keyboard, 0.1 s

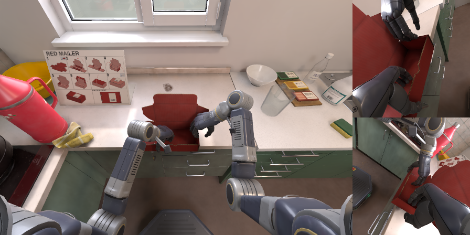R 116 589 360, 3 100 1, -100 3 4, 25, tips 15 25 124, 21 65 124, 4 65 124, -12 69 121, -28 71 110. L -56 646 342, -11 99 -6, -65 -12 -75, 61, tips 17 -8 124, 19 -86 125, 4 -83 125, -12 -79 121, -27 -80 109. Base. Head 0 52. Camera 1468, 0 79 62, 100 0 0

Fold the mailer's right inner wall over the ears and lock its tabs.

R> r9 w1 z6 index 0 2 1 middle 0 1 1 L> w1 x3
